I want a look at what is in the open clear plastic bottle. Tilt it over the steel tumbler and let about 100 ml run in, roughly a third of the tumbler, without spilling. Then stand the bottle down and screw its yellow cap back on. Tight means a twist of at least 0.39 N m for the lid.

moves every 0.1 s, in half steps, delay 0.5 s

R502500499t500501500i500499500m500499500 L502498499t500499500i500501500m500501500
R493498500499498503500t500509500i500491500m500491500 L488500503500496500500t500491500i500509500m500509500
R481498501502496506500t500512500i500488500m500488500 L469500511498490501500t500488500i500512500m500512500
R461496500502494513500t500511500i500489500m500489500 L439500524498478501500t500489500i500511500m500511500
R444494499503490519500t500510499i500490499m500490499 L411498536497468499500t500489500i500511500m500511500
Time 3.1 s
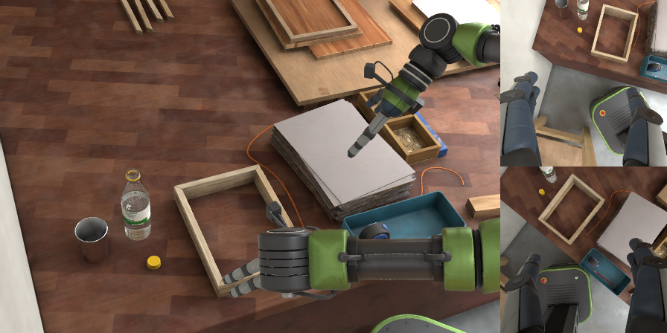C546 R568734504462591517540500592126t500425646i512574647m488574647e651645456 L519729414473587540584501554126t500575645i512426647m488426647e598648370

R431492498505488526500t500511500i500489500m500489500 L391494546499460498500t500489500i500511500m500511500
R426490497506488527500t500511500i500489500m500489500 L387490554502458499500t500489500i500511500m500511500
R423490496505488528500t500504500i500497500m500497500 L390486559505456497500t500489500i500511500m500511500
R425488495505488528500t500514500i500489500m500489500 L395480563507456496500t500489500i500511500m500511500
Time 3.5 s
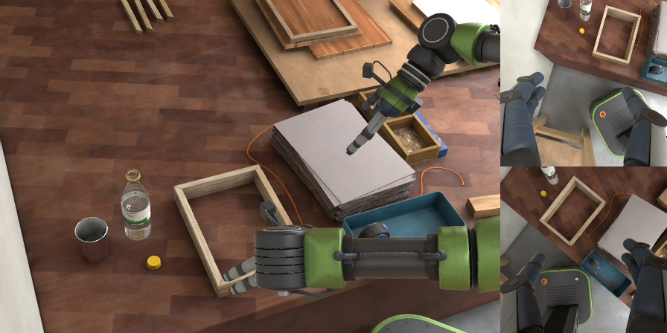C546 R566734504460590517539500592111t500435646i512563647m488563647e651646457 L515729415471588539583502556112t500565646i512436647m488436647e597648370

R423484494505490528500t500502500i500499500m500499500 L400474567508456494500t500489500i500511500m500511500
R423482494506490527500t500513499i500490500m500490500 L407470570508456494500t500489500i500511500m500511500
R422480492506492527500t500497500i500501500m500501500 L412466574513456494500t500489500i500512500m500512500
R422480492507492529500 L418464575514456493500t500499500i500501500m500501500
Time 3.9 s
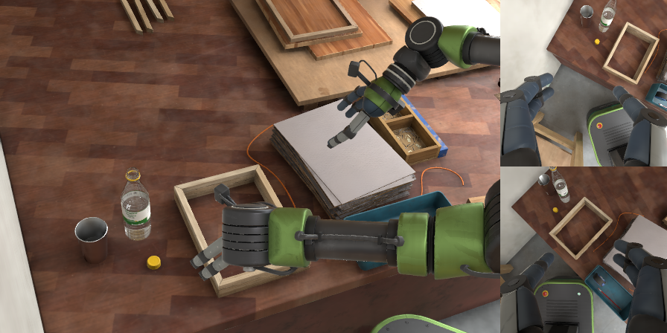C546 R552732504445582516532503595086t500448646i512551647m488551647e647647463 L495728423464588530565501576083t500551646i512451647m488451647e582648373

R422478492507492529500t500494500 L423460578516458492500t500490498i500508499m500508499
R422476492507494529500 L429458581517460489500t500495500i500505500m500505500
R424474491506494527500 L436454584517460489500t500495500
R423474489506496527500 L441452585519460489500t500492499i500507499m500507499
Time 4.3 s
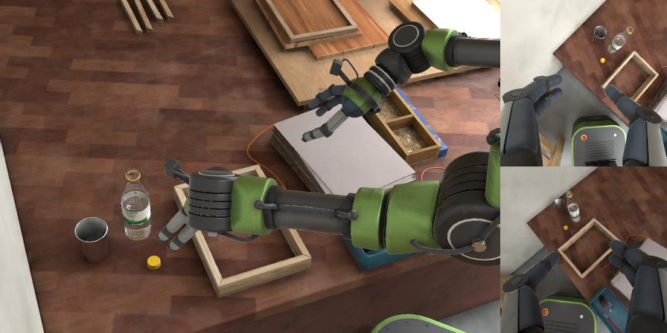C546 R540730503433573515526504596070t500457646i512544647m488544647e643648466 L480724434460588525546496589060t500539646i512462647m488462647e572646377

R423472489508496526500 L444448586521462488500t500482495i500514497m500514497
R425474488510498525500 L450446587523462487500t500501500i500499500m500499500
R432474488508498523500 L458448581521466488500i500496501m500496501
R442478489509500520500 L467454570519472489500
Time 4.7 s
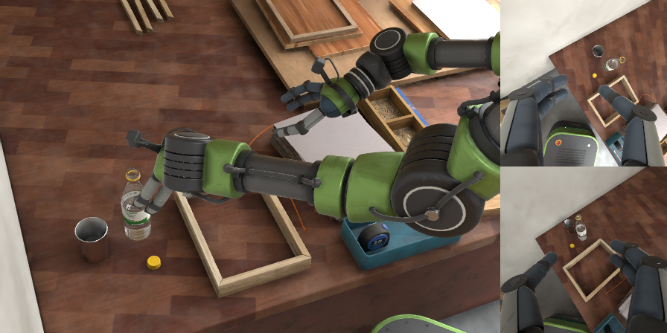C546 R526726502422560515522504598078t500452646i512547647m488547647e637648471 L466718447460589523522485596044t500531645i512469647m488469647e561642384

R454480490507500514500 L477462556516478492500
R467486491505500511500 L485468542513484494500
R479490495503500508500 L493480526508490497500i500499500m500499500
R491494497
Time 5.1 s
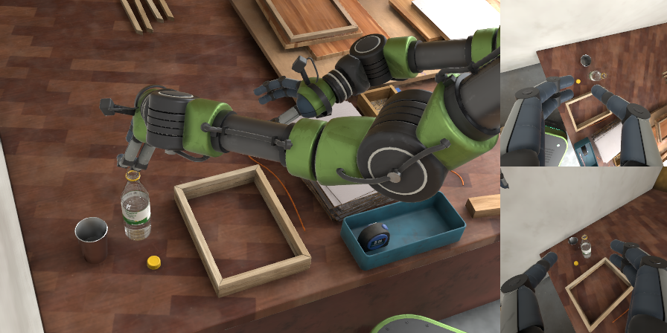C546 R512721500413547516519502598079t500451646i512547647m488547647e629648475 L456710462461589524498473596030t500523644i512476646m488476646e551636392

hold
L502496499
hold
hold
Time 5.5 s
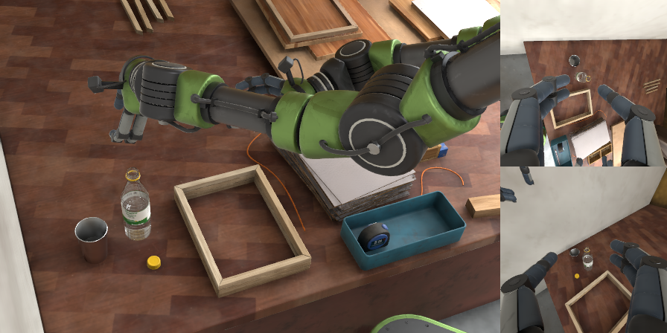C546 R503718499409538518519500598079t500451646i512547647m488547647e623647478 L452703472462588527484465592041t500530645i512472647m488472647e546631398

hold
hold
R503498498 L503496498
R503496498 L505496497
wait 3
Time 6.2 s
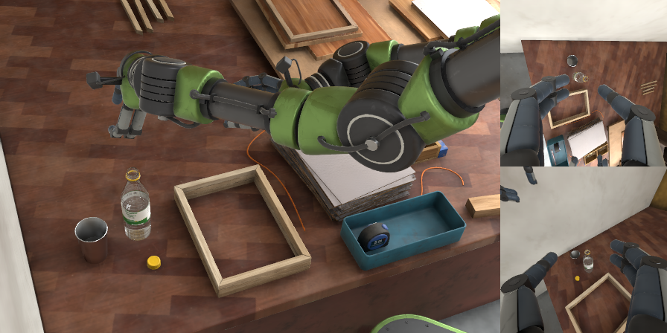C546 R503718498409537518519500598079t500451646i512547647m488547647e622647478 L451703473462588528483464592042t500530645i512471647m488471647e546631399

hold
hold
hold
L502496499
Re503510498 Le500508500
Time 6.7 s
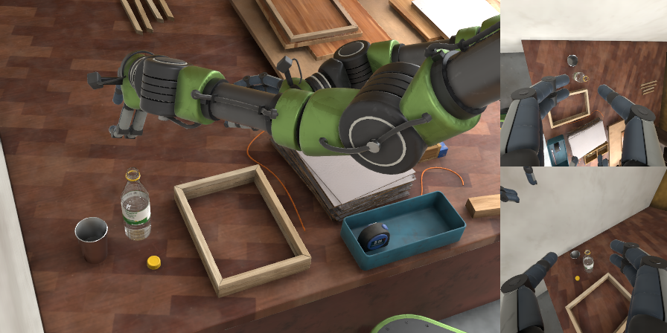C546 R503718498409537518519500598079t500451646i512547647m488547647e623647478 L452703472462588528483464592042t500530645i512471647m488471647e546632398

hold
R502498499e509520496 Le503520498
Re511522495 Le503522498
Re513526494 Le503528498
R502496499e513526494 Le503528498
Re513528494 Le503528498
Re513530494 Le503532498
Re514534493 Le503534498
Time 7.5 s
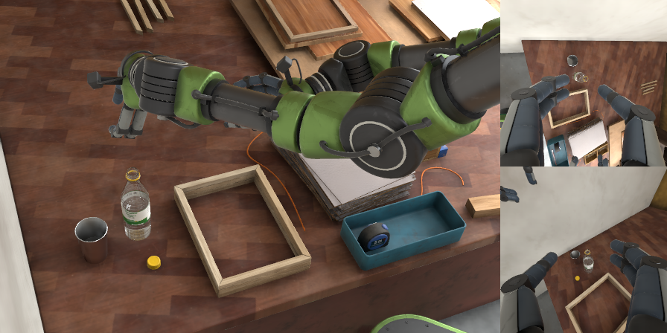C546 R503718498409537518519500598079t500451646i512547647m488547647e624650477 L452703472462588528483464592042t500530645i512471647m488471647e547635398

Re514536493 Le503538498
Re514538493 Le503540498
Re514540493 L502496499e503542498
Re514542493 Le502544499
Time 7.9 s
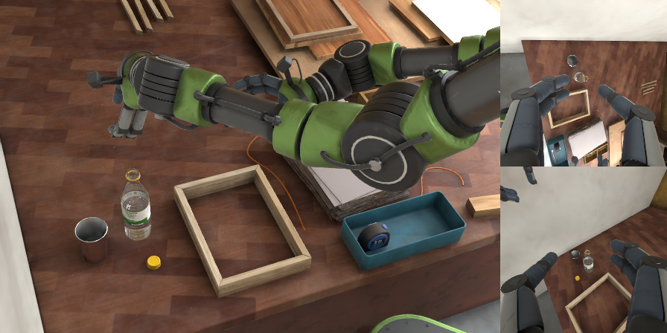C546 R503718498409538518519500598079t500451646i512547647m488547647e626653476 L452703472462588528483464592042t500530645i512471647m488471647e548639397

Re514546493 Le502546499
Re513548494 Le500546500
Re513550494 Le500548500
Re513550494 Le498548501
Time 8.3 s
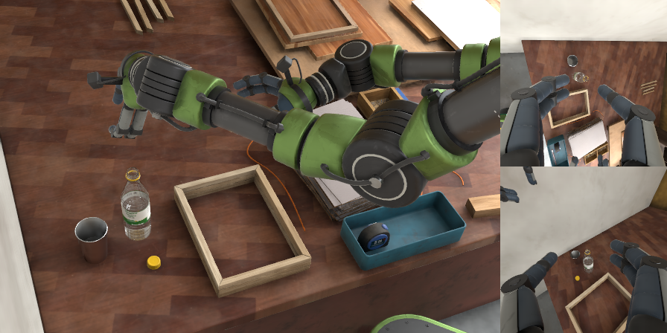C546 R503718498409538518519500598079t500451646i512547647m488547647e630661475 L452703472462588528483464592042t500530645i512471647m488471647e549647396

Re511552495 Le498550501
Re509552496 Le497550502
Re509552496 Le495550503
Re508552497 Le495548503
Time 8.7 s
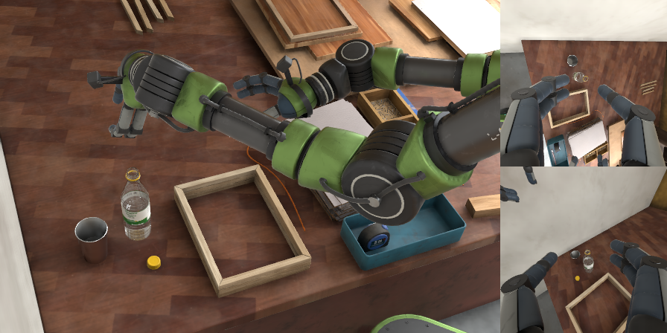C546 R503718498409538518519500598079t500451646i512547647m488547647e632667474 L452702472462588528483464592042t500530645i512471647m488471647e550653396

Re506552498 Le493548504
Re505552497 Le492546506
Re503552498 Le492546506
Re502552499 Le490546507
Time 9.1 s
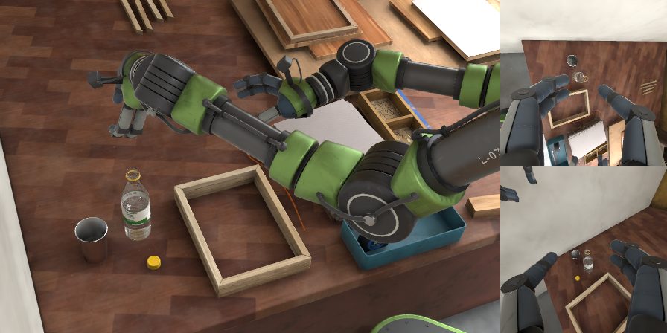C546 R503718498409538518519500598079t500451646i512547647m488547647e635676473 L452702472462588528483464592042t500530645i512471647m488471647e550662396

Re502552499 Le490546507
Re500552500 Le488544508
Re498552501 Le488544508
Re498552501 Le488542508
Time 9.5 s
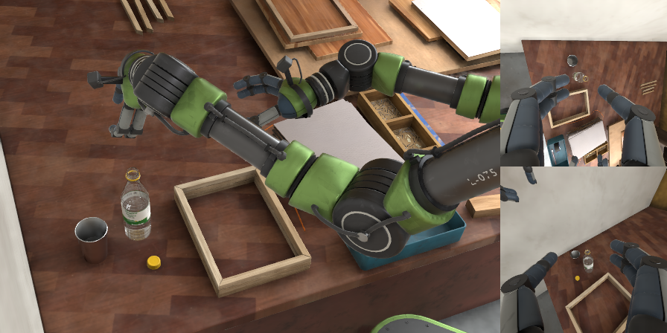C546 R503718498409538518519500598079t500451646i512547647m488547647e636687472 L452702472462588528483464592042t500530645i512471647m488471647e549673397

Re497552502 Le487542509
Re495552503 Le487542509
Re494552502 Le485540510
Re492552503 Le485540510
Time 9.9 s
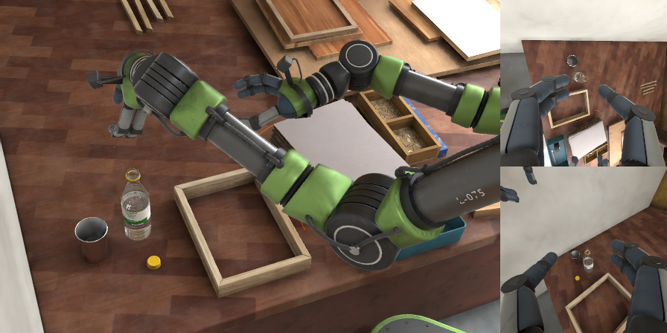C546 R503718498409538518519500598079t500451646i512547647m488547647e637694472 L452702472462588528483464592042t500530645i512471647m488471647e548679397

Re491552504 Le485540510
Re489552505 Le485538510
Re489552505 L502498499e483538511
Re487552506 Le483538511
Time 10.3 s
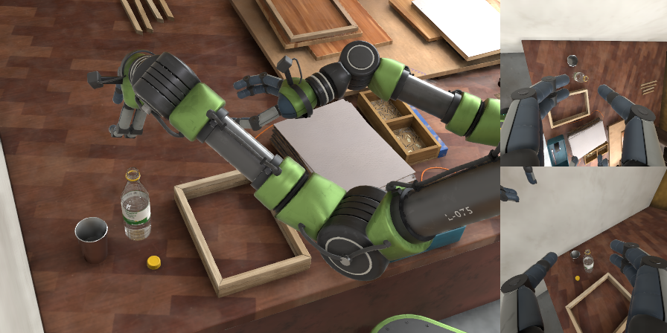C546 R503718498409538518519500598079t500451646i512547647m488547647e637703472 L452702472462588528483464592042t500530645i512471647m488471647e546686398

Re487552506 Le483538511
Re484552506 Le482536512
Re483552507 Le482534512
Re481552508 Le482534512
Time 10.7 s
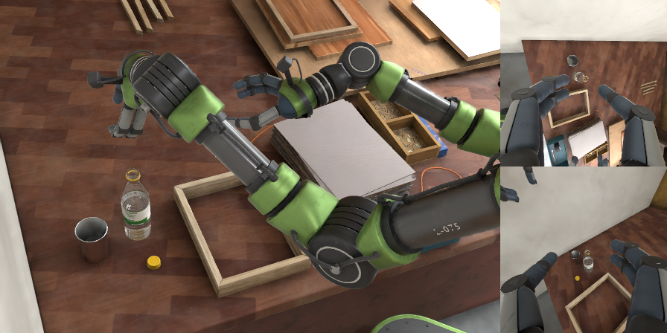C546 R503718498409538518519500598079t500451646i512547647m488547647e635714472 L452702472462588528483464592042t500530645i512471647m488471647e543695400

Re481552508 Le482534512
Re480552509 Le482532512
Re480552509 Le480532513
Re476552511 Le480530513
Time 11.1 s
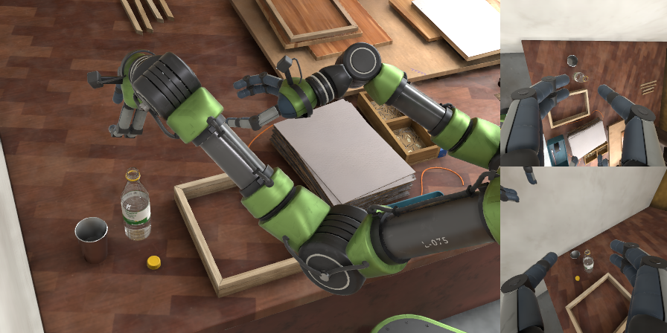C546 R503718498409537518519500598079t500451646i512547647m488547647e633723473 L452702472462588528483464592042t500530645i512471647m488471647e541701402

Re478546510 Le482528512
Re480540509 L502498499e483524511
Re481536508 Le487520509
R502500499e481532508 Le487518509
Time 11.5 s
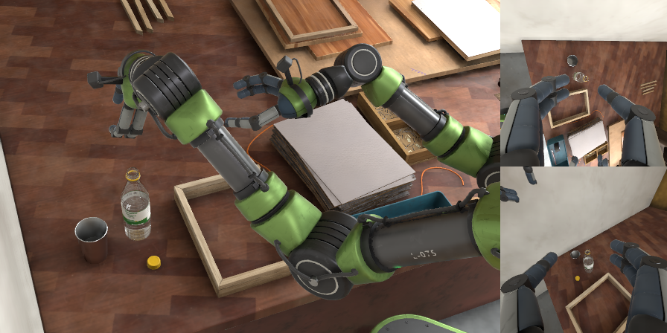C546 R503718498409537518519500598079t500451646i512547647m488547647e631729474 L452702472462588528483464592042t500530645i512471647m488471647e538706403

Re483530507 Le488516508
Re484526506 Le490514507
Re484522506 L502500499e490512507
Re487520506 Le492510506
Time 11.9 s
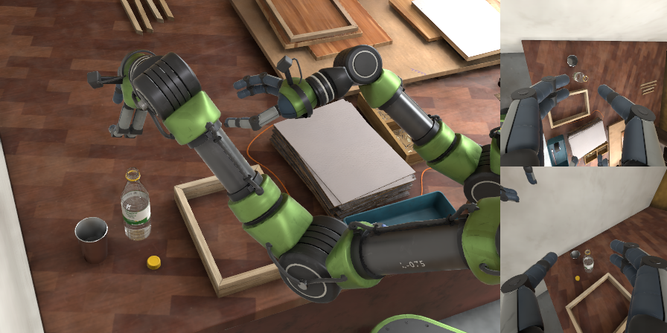C546 R503718498409537518519500598079t500451646i512547647m488547647e627737476 L452702472462588528483464592042t500530645i512471647m488471647e535711405

Re487518506 Le492510506
R502500499
Re491512504 Le495506503
hold
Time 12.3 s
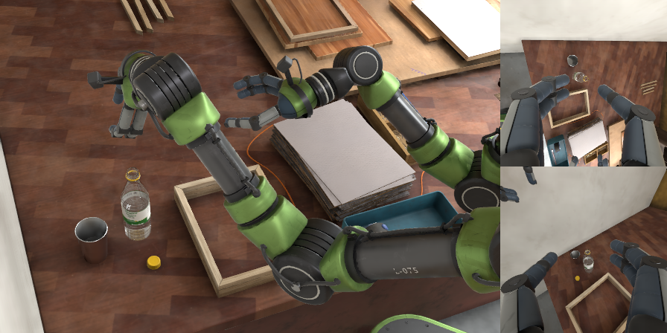C546 R503718498409537518519500598079t500451646i512547647m488547647e625743477 L452702472462588528483464592042t500530645i512471647m488471647e533714406

hold
hold
hold
hold
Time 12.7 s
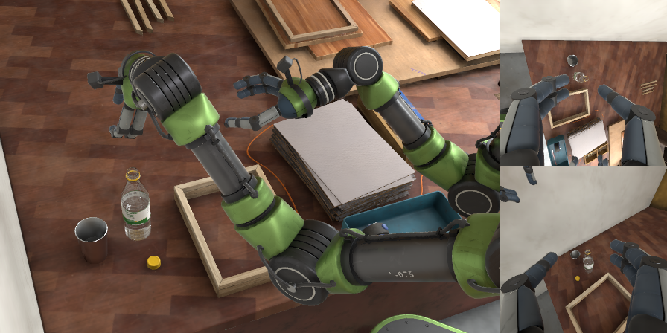C546 R503718498409537518519500598079t500451646i512547647m488547647e623746478 L452703472462588528483464592042t500530645i512471647m488471647e532716407

R502504499e497508502 L502504499e498506501
R502514499e497518502 L502514499e498514501
R502526499e497530502 L502526499e498528501
R500538500e498540501 L502538499e498538501
R500550500e500548500 L502550499e500548500
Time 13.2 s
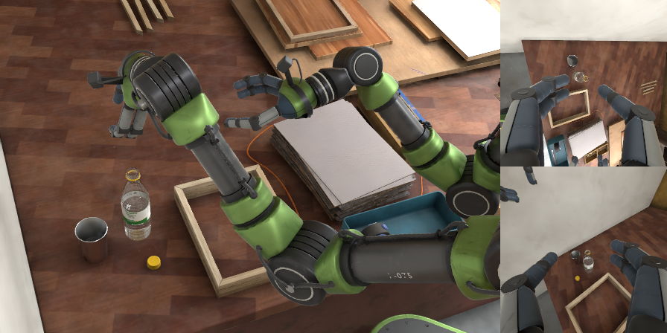C546 R503718498409537518519500598079t500451646i512547647m488547647e622747478 L452702472462588528483464592042t500530645i512471647m488471647e532716407

R502560499e503552498 L502560499e503556498
R502562499e503554498 L502562499e503556498
R502560499e503554498 L502560499e502556499
R502554499e500554500 L502554499e500554500
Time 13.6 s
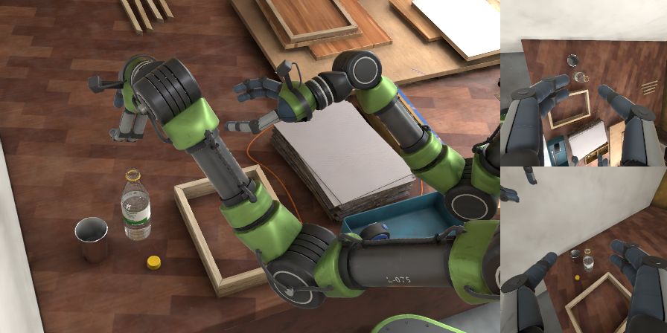C546 R503722498409537518519500598079t500451646i512547647m488547647e622751478 L452706472462588528483464592042t500530645i512471647m488471647e532720407

R502554499e500554500 L502554499e500552500
R502550499e498552501 L502550499e498550501
R502550499e498552501 L502550499e498550501
R502548499e497552502 L502548499e498550501
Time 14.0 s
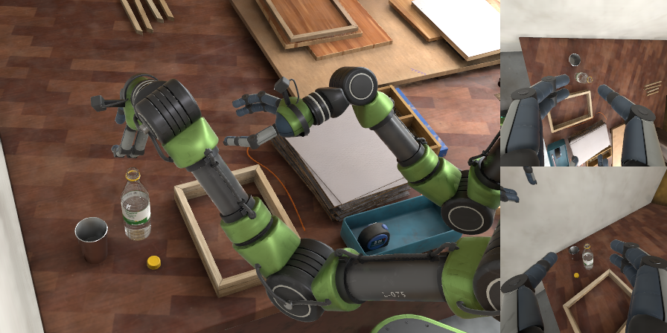C546 R503731498409537518519500598079t500451646i512547647m488547647e623758478 L452716472462588528483464592042t500530645i512471647m488471647e532728407

R502550499e498552501 L502550499e498552501
R502552499e498552501 L502552499e500552500
R502550499e498552501 L502550499e498550501
R502550499e498552501 L502550499e498550501
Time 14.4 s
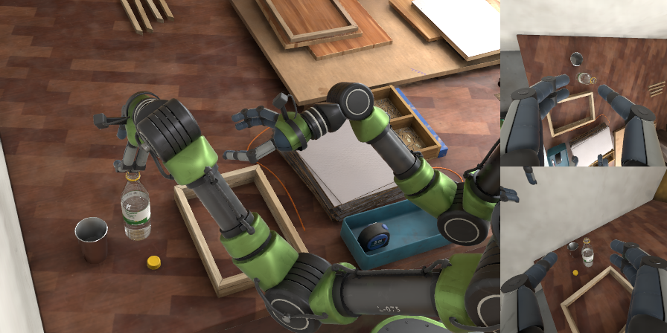C546 R503740498409537518519500598079t500451646i512547647m488547647e623767478 L452725472462588528483464592042t500530645i512471647m488471647e532737407

R500548500e497552502 L502548499e498550501
R500552500e498552501 L502550499e498552501
R500552500e498552501 L502552499e498552501
R502550499e498552501 L502550499e498550501
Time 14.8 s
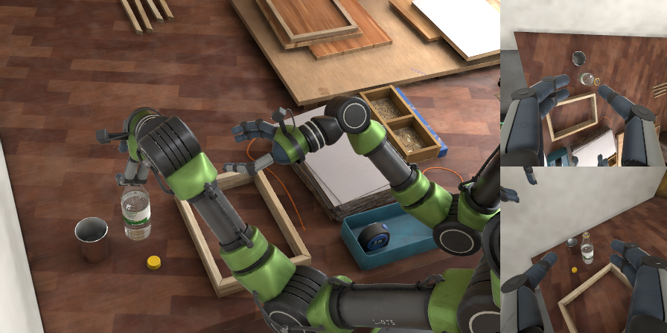C546 R503749498409537518519500598079t500451646i512547647m488547647e623776478 L452734472462588528483464592042t500530645i512471647m488471647e532746407

R502550499e500552500 L502550499e498550501
R502550499e500552500 L502550499e498550501
R502546499e496552501 L502546499e497548502
R502536499e491550504 L502536499e495542503
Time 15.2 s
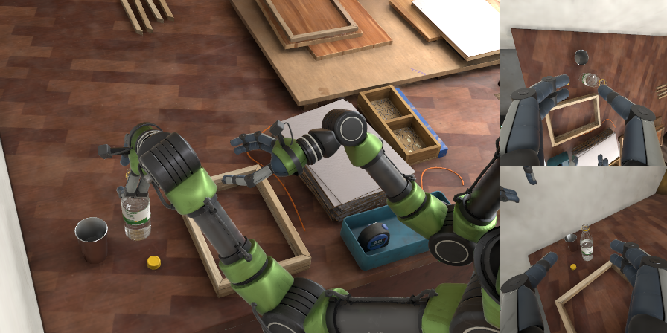C546 R503758498409537518519500598079t500451646i512547647m488547647e623785478 L452743472462588528483464592042t500530645i512471647m488471647e532755407

R502522499e491534504 L500522500e495528503
hold
hold
hold
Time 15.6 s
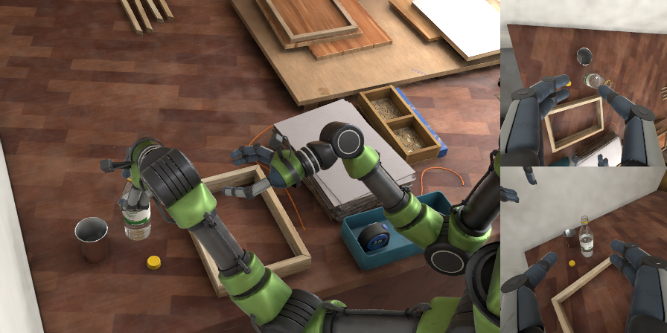C546 R503767498409537518519500598079t500451646i512547647m488547647e623794478 L452752472462588528483464592042t500530645i512471647m488471647e532764407

hold
R485516503
R468534507
R446558512
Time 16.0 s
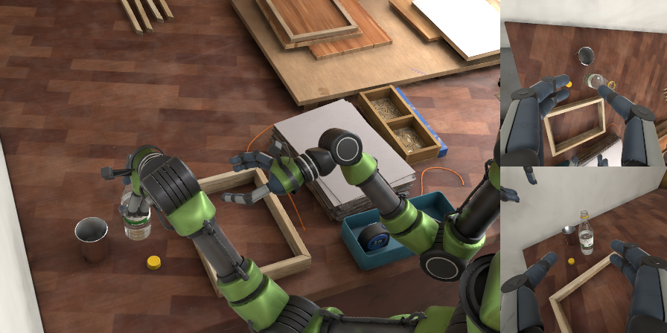C546 R503771498409537518519500598079t500451646i512547647m488547647e622800478 L452755473462588528483464592042t500530645i512471647m488471647e531769407

R429574516
R417586520
R412590520
R411590519
R411588519
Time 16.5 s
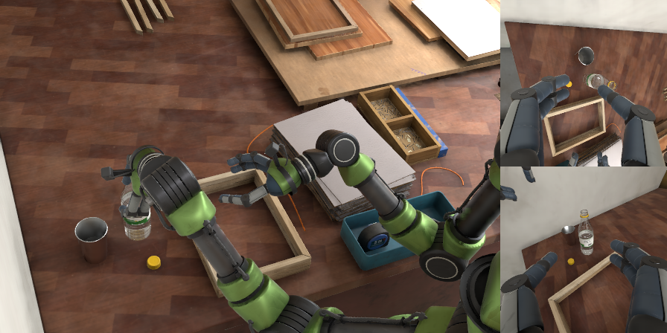C546 R501773499409537518519500598079t500451646i512547647m488547647e621800478 L452756473462588528483464592042t500530645i512471647m488471647e532769407

R422576516
R435564515502502499500
R452546511
R464532507
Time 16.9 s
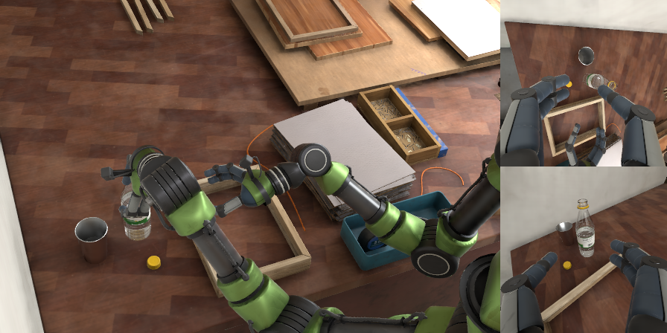C546 R488787502409538518519500598079t500451646i512547647m488547647e616799480 L452756473462588528483464592042t500530645i512471647m488471647e532769407

R478518503
hold
hold
hold
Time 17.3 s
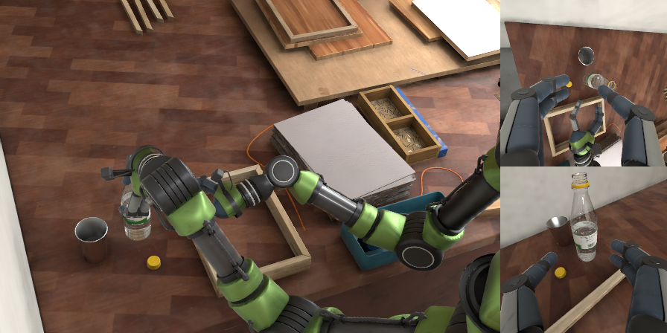C546 R474801505409538518519500598079t500451646i512547647m488547647e607796483 L452756473462588528483464592042t500530645i512471647m488471647e532769407

R489500502 L502498499
R476504504
R458508509
R445514511500498500500
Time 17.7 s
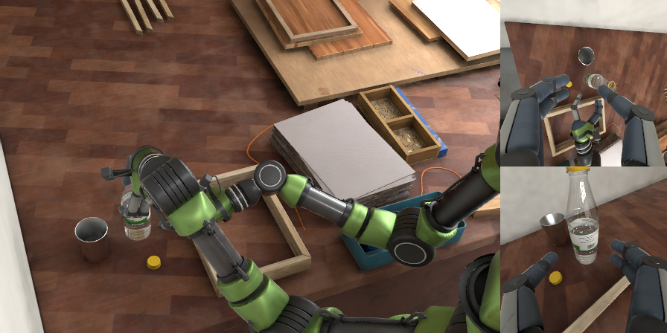C546 R469805506409538519520500598079t500451646i512547647m488547647e603795484 L452756473462588528483464592042t500530645i512471647m488471647e532769407

R434514513
R434514513
R443512512
R453510510
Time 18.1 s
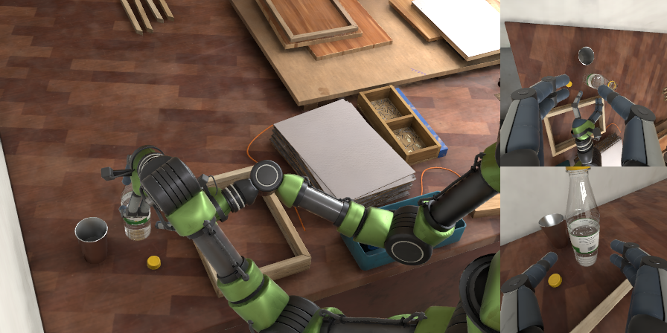C546 R466806506409538519520500598079t500451646i512547647m488547647e602794484 L452756472462588528483464592042t500530645i512471647m488471647e532769407

R468506507
R479502505499500503500
R489500502
hold
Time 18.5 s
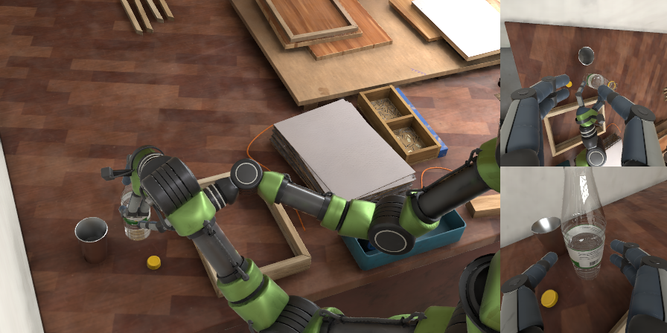C546 R455808508409538518519500598079t500451646i512547647m488547647e592790487 L452756472462588528483464592042t500530645i512471647m488471647e532769407

R500498500500500500500
hold
hold
Rt500504500i500496500m500496500
